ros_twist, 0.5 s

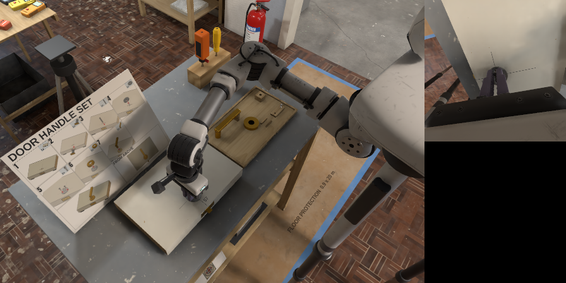R 461 429 87, 1 1 -100, 99 16 1, 8. Base. Camera 92 652 926, 45 -38 -81, -64 -77 0

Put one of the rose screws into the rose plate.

twist: {linear: {x: 0.001, y: -0.001, z: -0.014}, angular: {x: 0.00, y: 0.00, z: 0.00}}
gripper: {position: 0.000}
cmd_vel: {linear: {x: 0.000, y: 0.000}, angular: {z: 0.000}}
